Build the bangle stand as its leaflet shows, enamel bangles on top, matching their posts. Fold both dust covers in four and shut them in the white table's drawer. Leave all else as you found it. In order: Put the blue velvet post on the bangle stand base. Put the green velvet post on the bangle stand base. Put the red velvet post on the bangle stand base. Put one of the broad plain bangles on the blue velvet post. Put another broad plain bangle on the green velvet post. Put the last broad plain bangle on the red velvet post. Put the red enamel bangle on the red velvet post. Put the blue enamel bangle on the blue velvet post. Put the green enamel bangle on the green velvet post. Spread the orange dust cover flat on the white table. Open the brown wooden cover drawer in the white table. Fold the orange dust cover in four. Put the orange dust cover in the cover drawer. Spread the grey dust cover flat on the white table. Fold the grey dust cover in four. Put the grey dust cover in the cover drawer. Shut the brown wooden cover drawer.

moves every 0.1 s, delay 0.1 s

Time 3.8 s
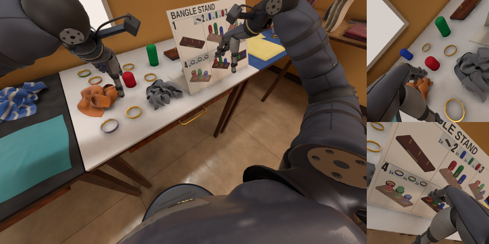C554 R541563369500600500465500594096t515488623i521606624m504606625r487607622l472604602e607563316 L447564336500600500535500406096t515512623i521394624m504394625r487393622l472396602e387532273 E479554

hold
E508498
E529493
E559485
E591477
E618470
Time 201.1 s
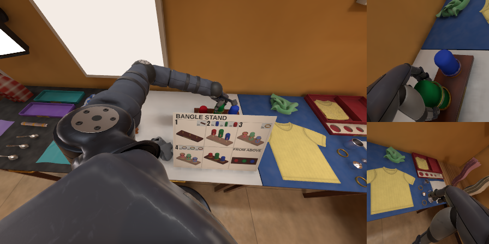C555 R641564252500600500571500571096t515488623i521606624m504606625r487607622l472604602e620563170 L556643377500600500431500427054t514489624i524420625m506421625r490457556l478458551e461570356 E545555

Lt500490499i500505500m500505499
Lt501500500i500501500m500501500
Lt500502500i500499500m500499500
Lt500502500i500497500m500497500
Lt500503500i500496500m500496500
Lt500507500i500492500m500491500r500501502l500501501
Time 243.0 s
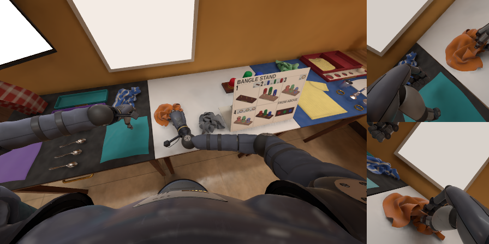C558 R483652355473572564472431567000t516539626i523552626m505553627r488547622l473549609e578610293 L435632335500600500500500400062t515492624i521414625m504414625r488414622l473414610e368564268 E497558

R502498499
R505495498499500500500
R508491497497500499500
R510489496496500498500
R510488495496500498500
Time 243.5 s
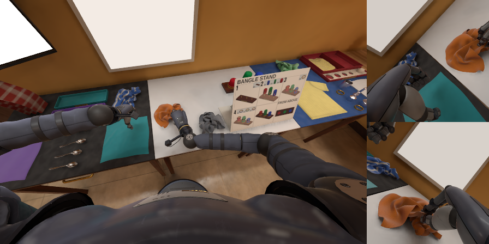C558 R486648353475575561471434570000t516539626i522552626m506553627r488547622l473549609e583608293 L435632335500600500500500400062t515492624i521414625m504414625r488414622l473414610e368564268 E497558

R510488495496500498500
R510488495496500499500
R510488496496500499500e512489504
R510488496497500498500
R509490496497500498500
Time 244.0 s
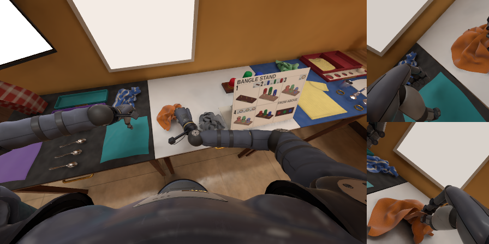C558 R491642351477580556469440574000t516539626i522552626m506553627r488547622l473549609e589603294 L435632335500600500500500400062t515492624i521414625m504414625r488414622l473414610e368564268 E497558

R507493497497500499500
R504494498
hold
R501499500
hold
hold
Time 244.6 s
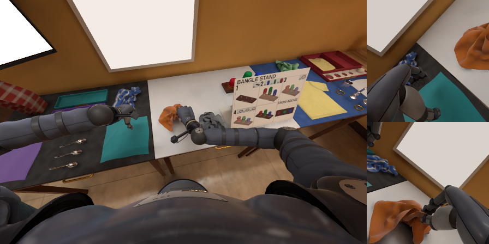C558 R494640350478581554469442575000t516539626i522552626m506553627r488547622l473549609e592602295 L435632335500600500500500400062t515492624i521414625m504414625r488414622l473414610e368564268 E497558

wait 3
R503496501499498499500
R506492503498497499500
R509488505498496499500
R512485506497495498500
R513484506497494498500
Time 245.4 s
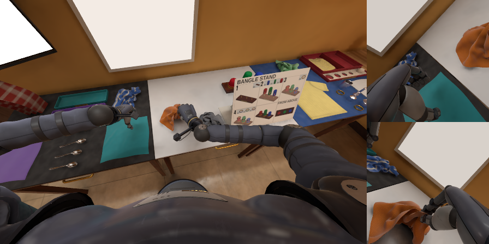C558 R497636351476583550464445575000t516539626i522552626m506553627r488547622l473549609e597595296 L435632335500600500500500400062t515492624i521414625m504414625r488414622l473414610e368564268 E497558

R512484507497494499500e517475506
R512485507497494498500
R513484506497494498500
R513484506496494498500
R513485507497494498500
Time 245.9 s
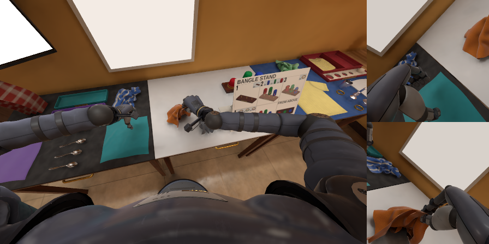C558 R504627354474587542453451573000t516539626i522552626m506553627r488547622l473549609e606582298 L435632335500600500500500400062t515492624i521414625m504414625r488414622l473414610e368564268 E497558

R512485507497494498500
R512485507497494498500
R511485506497495499500
R510487505497496499500
R508490504498496499500
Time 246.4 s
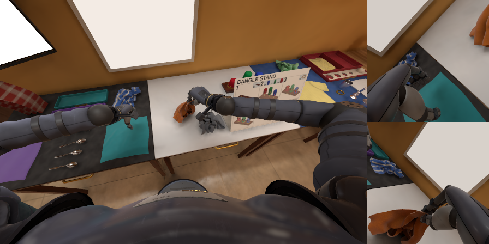C558 R510619358473590534444456571000t516539626i522552626m506553627r488547622l473549609e612569298 L435632335500600500500500400062t515492624i521414625m504414625r488414622l473414610e368564268 E497558

R505494503499497499500
R502497501
R501499500
hold
hold
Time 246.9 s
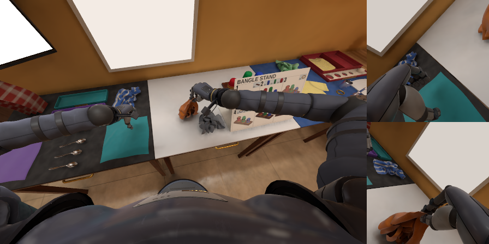C558 R512617359473591532442458569000t516539626i522552626m506553627r488547622l473549609e613566298 L435632335500600500500500400062t515492624i521414625m504414625r488414622l473414610e368564268 E497558

hold
hold
hold
hold
hold
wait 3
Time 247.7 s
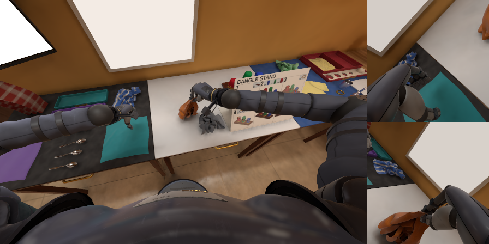C558 R512617359473591532442458569000t516539626i522552626m506553627r488547622l473549609e613566298 L435632335500600500500500400062t515492624i521414625m504414625r488414622l473414610e368564268 E497558

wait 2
R499495501 L502499500503502499500
R498489502 L504498500505504498500
R496483502501500501500 L506497499508506498500
R495480502e499487504 L508497498510507497500
R496478502501500501500 L509497498510508496500
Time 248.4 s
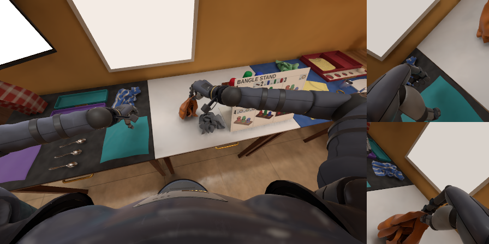C558 R511612359472590533442457569000t516539626i522552626m506553627r488547622l473549609e613563299 L437631335503600510493510401062t515492624i521414625m504414625r488414622l473414610e367564264 E497558

R496478503 L508497499510508497500
R496478503501500501500 L508496499511508497500
R495478503 L509496499511508496500
R495478503501500501500 L508497499510508496500
R496478503 L508497499510508497500
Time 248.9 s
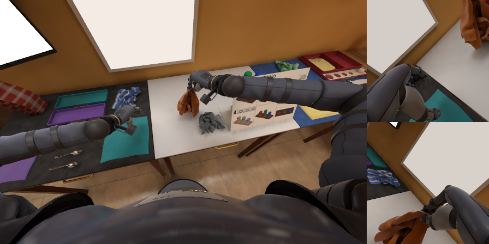C558 R508600361471589534443455568000t516539626i522552626m506553627r488547622l473549609e612557301 L443629335512595528479530407062t515492624i521415625m504414625r488414622l473414610e365566259 E497558

R496478502501500501500 L508497499511508497500
R496478502e497487503 L508497499511508497500
R496478503502500501500e497485504 L508497499510508497500
R495479503e496488504 L508497500510508496500
R495479503e497488503 L508497500511508496500
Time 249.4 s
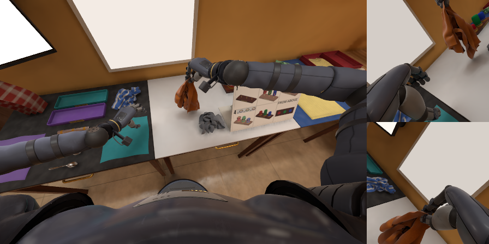C558 R506587363469588537444452567000t516539626i522552626m506553627r488547622l473549609e611549303 L448627336523587544468549419062t515492624i521415625m504414625r488414622l473414610e365569254 E497558

R496478503501500501500e498489502 L508497499511508497500
R496480503e497489502 L508498499510508497500
R497482502501500501500 L507498500508507497500
R498487501 L505498500506505498500
R498491501 L503498500505503499500
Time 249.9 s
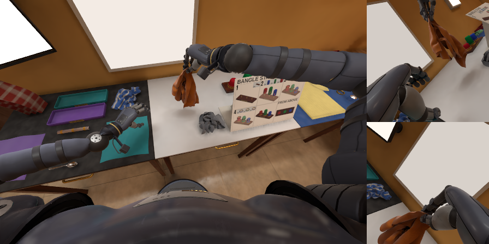C558 R504576364468587538444450567000t516539626i522552626m506553627r488547622l473549609e609544304 L452625336535576554460565435062t515492624i521415625m504414625r488414622l473414610e365573251 E497558

R499495501
hold
hold
hold
hold
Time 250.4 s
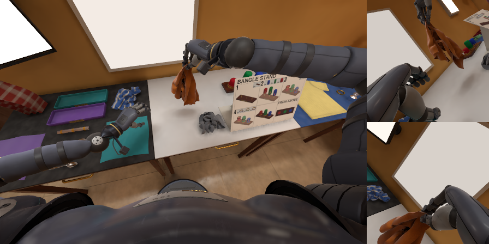C558 R503574365468587538444450567000t516539626i522552626m506553627r488547622l473549609e609543304 L453625336536574556460567437062t515492624i521415625m504414625r488414622l473414610e365574251 E497558

hold
hold
R500466500
R500432500
R500420499e495454493
R499436498e495463493
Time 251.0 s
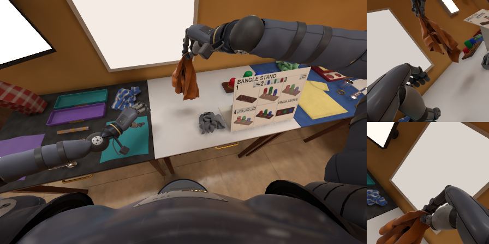C558 R503556365468587538444450567000t516539626i522552626m506553627r488547622l473549609e608530302 L453625336536574556460567437062t515492624i521415625m504414625r488414622l473414610e365574251 E497558

R500512500e501504501
R501588502e507547508
R502541502e502522504
R501439501e496466493
R499441497501500500500e496465493
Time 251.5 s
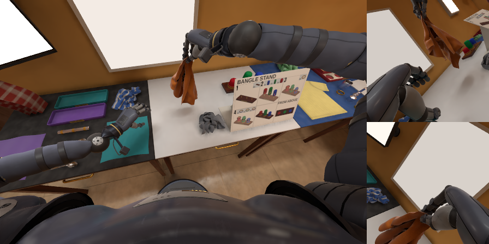C558 R503558365468587538445450567000t516539626i522552626m506553627r488547622l473549609e607529300 L452625335536575556459566437062t515492624i521415625m504414625r488414622l473414610e365574250 E497558

R497538493
R499572499
R503493505
R503426503e494456491
R498483494e499487497
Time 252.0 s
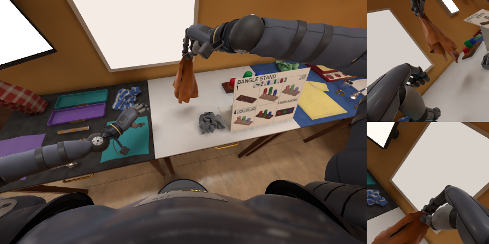C558 R503552365467586538445449567000t516539626i522552626m506553627r488547622l473549609e607527299 L452625335536575556459566437062t515492624i521415625m504414625r488414622l473414610e365574249 E497558

R496573493e504540508
R500577500e504543508
R504533504
R502505501
hold
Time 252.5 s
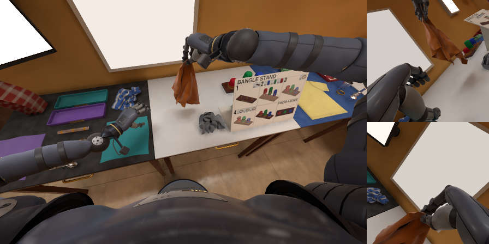C558 R503570364468587538445450567000t516539626i522552626m506553627r488547622l473549609e608539302 L452625335536575556460566437062t515492624i521415625m504414625r488414622l473414610e365574250 E497558

hold
hold
hold
hold
hold
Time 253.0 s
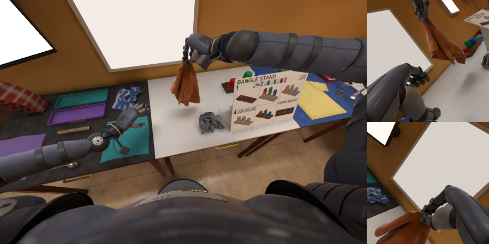C558 R503570364468587538445450567000t516539626i522552626m506553627r488547622l473549609e609539303 L453625336536575556460567437062t515492624i521415625m504414625r488414622l473414610e365574250 E497558

hold
hold
hold
hold
hold
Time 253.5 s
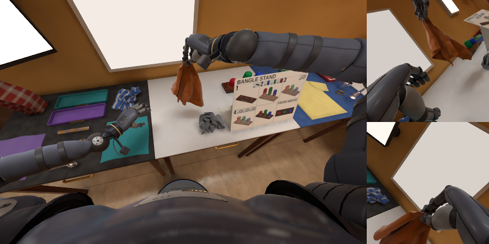C558 R503570364468587538445450567000t516539626i522552626m506553627r488547622l473549609e609539303 L453625336536574556460567437062t515492624i521415625m504414625r488414622l473414610e366574251 E497558

hold
hold
hold
hold
hold
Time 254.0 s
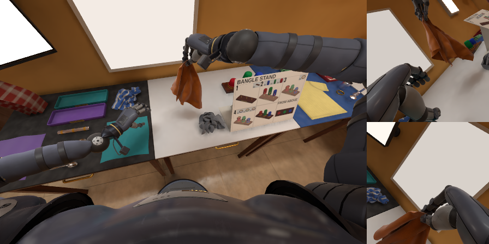C558 R503570364468587538445450567000t516539626i522552626m506553627r488547622l473549609e609539303 L453625336536574556460567437062t515492624i521415625m504414625r488414622l473414610e366574251 E497558

hold
hold
hold
hold
hold
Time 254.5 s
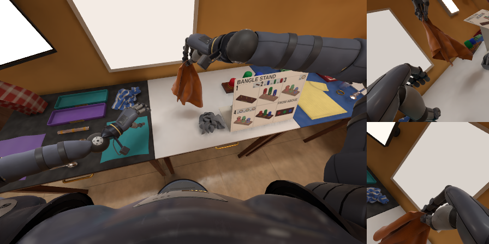C558 R503570364468587538444450567000t516539626i522552626m506553627r488547622l473549609e609539303 L453625336536574556460567437062t515492624i521415625m504414625r488414622l473414610e366574251 E497558

hold
hold
hold
hold
hold
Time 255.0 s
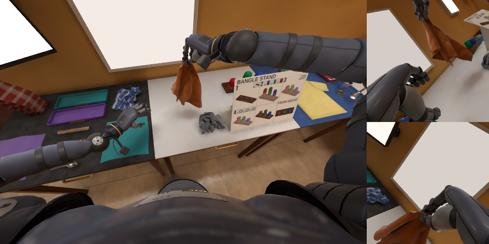C558 R503570364468587538445450567000t516539626i522552626m506553627r488547622l473549609e609539303 L453625336536574556460567437062t515492624i521415625m504414625r488414622l473414610e366574251 E497558

hold
hold
hold
hold
hold
hold
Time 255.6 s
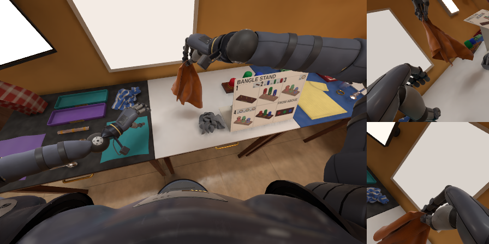C558 R503570364468587538445450567000t516539626i522552626m506553627r488547622l473549609e609539303 L453625336536574556460567437062t515492624i521415625m504414625r488414622l473414610e366574251 E497558

hold
hold
hold
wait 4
L502499501499499497500t500496500i500504500m500504500r500504500l500499499
L505499502498497493500t500488500i500512500m500512500r500512500l500507499
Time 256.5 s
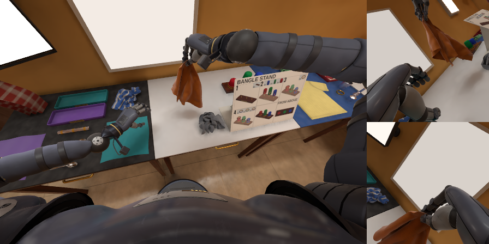C558 R503570364468587538445450567000t516539626i522552626m506553627r488547622l473549609e609539303 L453625336537574556460567437062t515492624i521415625m504414625r488414622l473414610e366575251 E497558

L507499504498495489500i500512500m500512500r500512500e504508506
L508498505497494487500t500491499i500505499m500502499r500506500l499506498
L509498505497494487500t500499500i500502500m500502500r500502500l499497499
L510499504497494486500t500495499i500504500m500503500r500501500l500503500
L509498504497494486500t501482496i500512498m500508499l500503500
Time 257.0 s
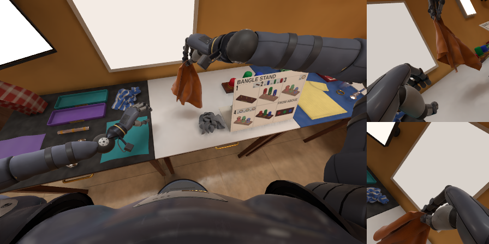C558 R503570364468587538445450567000t516539626i522552626m506553627r488547622l473549609e609539303 L457624338547568556482570431040t515480624i521426625m504424625r488425622l472420609e368581254 E497558

L509498504496494486500t500497500i500502500m500501500
L509498504496494486500t500505501i500497500
L509498504497494487500
L509498505497493487500i500497501
L509499505497493486500
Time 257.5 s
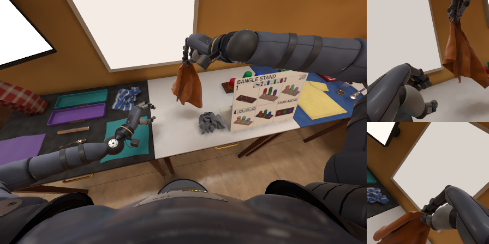C558 R503570364468587538444450567000t516539626i522552626m506553627r488547622l473549609e609539303 L463623341557558558509566426036t515478624i521428625m504427625r488426622l472424609e373589256 E497558

L510498504497494486500e510514506
L510498504497494487500e510513507
L510498504497494487500
L509499504496494486500
L509499504496494486500
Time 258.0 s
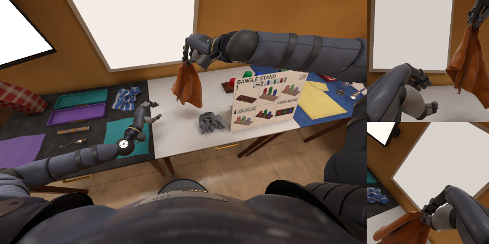C558 R503570364468587538445450567000t516539626i522552626m506553627r488547622l473549609e609539303 L468621343564545562535555424037t515479624i521427626m504427625r488426622l472424609e379597258 E497558

L510499504497493486500
L510498505497493487500
L510498504497494487500
L510498504497494486500e515514504
L510499504496494486500
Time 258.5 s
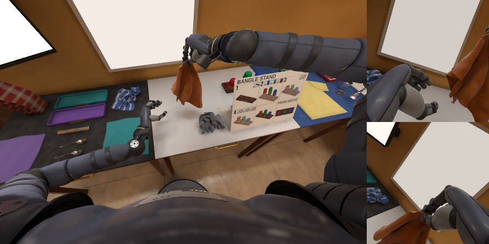C558 R503570364468587538444450567000t516539626i522552626m506553627r488547622l473549609e609539303 L474620346566530568559536427037t515479624i521427626m504427625r488426622l472424609e387606260 E497558

R500500500 L510499504496494486500
L510499504497494486500
L511498504497494487500e522518498
L511498504497493487500e525521493
L509498504497494488500e526521489
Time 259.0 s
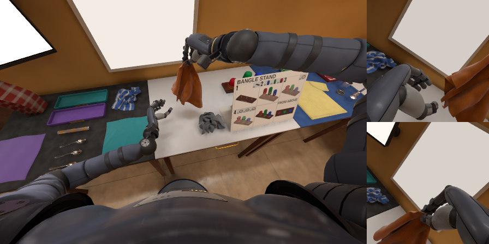C558 R503570364468587538444450567000t516539626i522552626m506553627r488547622l473549609e609539303 L480619349565519574572516433037t515479624i521427626m504427625r488426622l472424609e399616259 E497558

L508498503497495489500e525519487
L506499502498496491500e521515490
L504500501499497494500e515510493
Le508505496
hold
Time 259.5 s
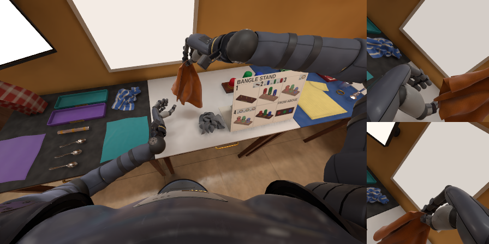C558 R503570364468587538445450567000t516539626i522552626m506553627r488547622l473549609e609539303 L483618350561511578579500438037t515479624i521427626m504427625r488426622l472424609e408623254 E497558

hold
L502500503t500496500i500506500m500504500r500505500l500505500
L504501506t500495500m500505500e509504499
L506501508m500505500r500505500l500505500e513506498
L507502509t500496499i500503499m500501500e514506500
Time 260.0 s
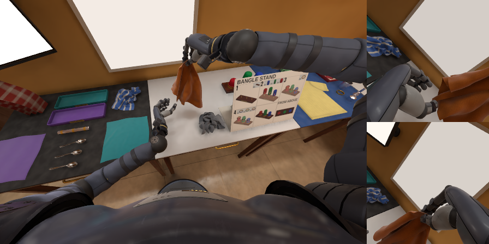C558 R503570364468587538445450567000t516539626i522552626m506553627r488547622l473549609e609539303 L485618353561511578579500438028t515475624i521433626m504431625r488431622l472429609e412624254 E497558

L507502511t500488497i500507498m500503499e514505502
L507502511t500498500i500501500m500501500e514505502
L507502511t500495499i500503499m500502499e514504502
L507502510t499506502i500496501m500500501e515504502
L508502510e515504502
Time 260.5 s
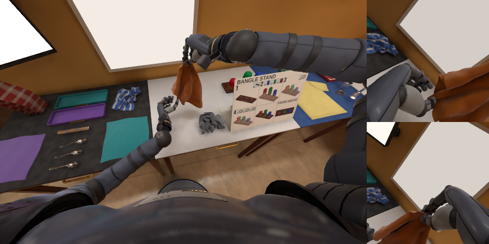C558 R503570364468587538445450567000t516539626i522552626m506553627r488547622l473549609e609539303 L489620359561511578579500438019t515469623i521437625m504433625r488432622l472430609e420627255 E497558

L507503510e515504502
L506502510t500502500e514503502
L506502509e512503502
L504501506e509501502
L503500504
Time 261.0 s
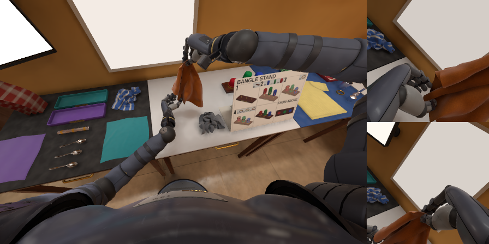C558 R503570364468587538445450567000t516539626i522552626m506553627r488547622l473549609e609539303 L492621364561511578579500438026t515474624i521433626m504433626r488432622l472430609e427628256 E497558

hold
hold
hold
hold
hold
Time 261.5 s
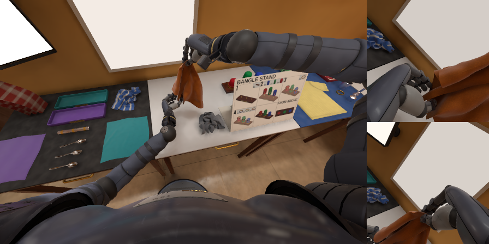C558 R503570364468587538445450567000t516539626i522552626m506553627r488547622l473549609e609539303 L492621364561511578579500438026t515474624i521433626m504433626r488432622l472430609e427628257 E497558

hold
hold
hold
hold
hold
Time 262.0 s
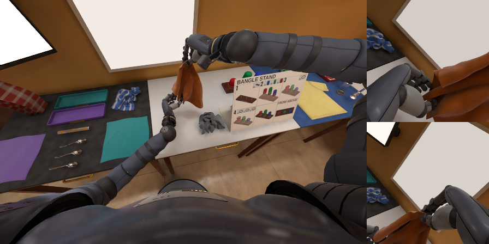C558 R503570364468587538445450567000t516539626i522552626m506553627r488547622l473549609e609539303 L492621364561511578579500438026t515474624i521433626m504433626r488432622l472430609e427628257 E497558

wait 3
Lt500498500i500503500m500503500r500503500l500503500
Lt500495500i500505500m500506500r500505500l500505500
Li500506500r500505500l500505500
Li500506500m500506500r500506500l500505500
Lt500496501i500506500m500506500r500505500l500505500
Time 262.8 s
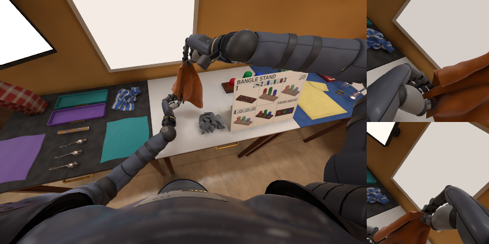C558 R503570364468587538445450567000t516539626i522552626m506553627r488547622l473549609e609539303 L492621364561511578579500438015t515469624i521439626m504439626r488438622l472436609e427628257 E497558

Lt500496500i500506499m500506499r500506500l500505500
Lt500495500i500506500m500506500r500506500l500505500
Lt500494500i500505500m500506500r500506500l500505500
Lt500495500i500505500m500505500r500506500l501505500
Lt500495500i500506499m500506500r500506500l501505500
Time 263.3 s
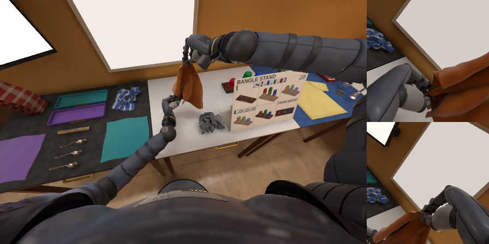C558 R503570364468587538445450567000t516539626i522552626m506553627r488547622l473549609e609539303 L492621364561511578579500438000t515462625i521447626m504448626r488447622l472444609e427628257 E497558

Lt500494500i500506499m500505500r500506500l500505500
Lt500493500l500505500
Lt500492499l500504500
Lt502484494i499509497m500505497
Lt504468485i498517493m501509495
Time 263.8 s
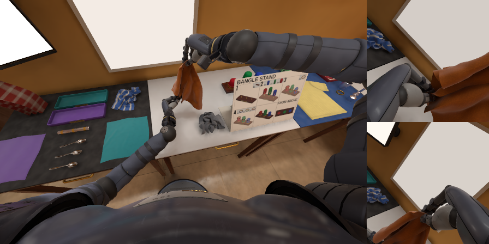C558 R503570364468587538445450567000t516539626i522552626m506553627r488547622l473549609e609539303 L492621364561511578579500438000t514461626i521450626m504452626r488453622l472450609e427628257 E497558

Lt507456473i497525487m502513492
Lt507456473i497525487
hold
Lt507460475
hold
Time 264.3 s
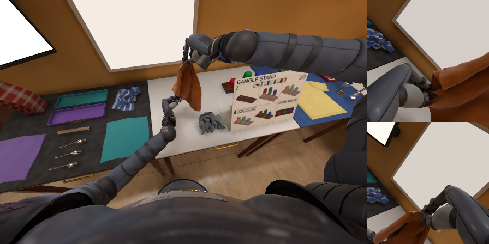C558 R503570364468587538445450567000t516539626i522552626m506553627r488547622l473549609e609539303 L492621364561511578579501438000t513455624i522450625m503453625r488453622l472451609e427628257 E497558

hold
hold
hold
hold
hold
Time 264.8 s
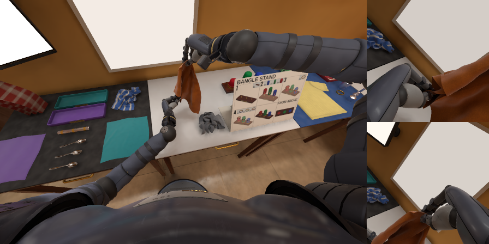C558 R503570364468587538445450567000t516539626i522552626m506553627r488547622l473549609e609539303 L492621364561511578579501438000t513455623i522450626m503453625r488453622l472451609e427628257 E497558

hold
hold
hold
hold
hold
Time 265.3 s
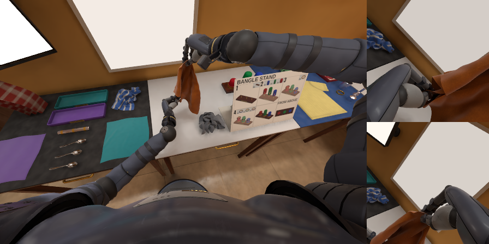C558 R503570364468587538445450567000t516539626i522552626m506553627r488547622l473549609e609539303 L492621364561512578579501438000t513454623i522450626m503453626r488453622l472451609e427628257 E497558

hold
L495497498499502501500
R501500500499501499500 L491494495497504503500
L486489494496505504500
R501499499499501499500 L483486493496506505500
